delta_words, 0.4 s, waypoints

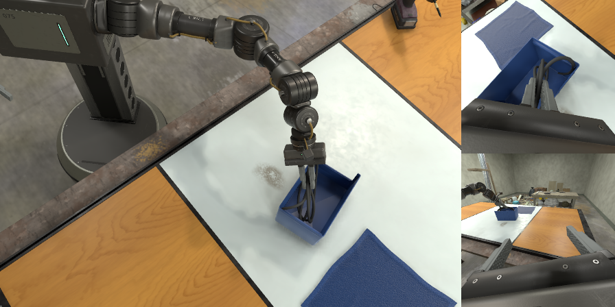R -585 948 577, 82 17 -55, -51 -21 -83, 110. L 266 1123 453, 20 75 -63, -94 32 8, 12. Camera 1312, 3 90 44, 100 -4 0

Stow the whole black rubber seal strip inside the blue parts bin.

R right 0 L right 12 down 16 near 13 tipaway 1 ccw 13 tipleft 4 close 12
